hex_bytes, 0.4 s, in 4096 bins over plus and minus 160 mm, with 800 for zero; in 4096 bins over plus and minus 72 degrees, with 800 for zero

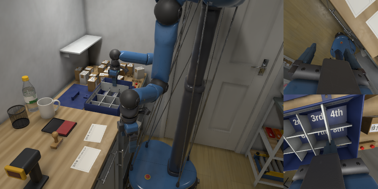R -149 707 1241, -2 100 1, 21 0 98, 3. L -19 639 624, 0 100 0, -38 0 93, 94. Base. Camera 1639, 3 53 85, 100 -6 0

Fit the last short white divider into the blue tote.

7F97FD9D3800800800FFF800800800800800800000800800800
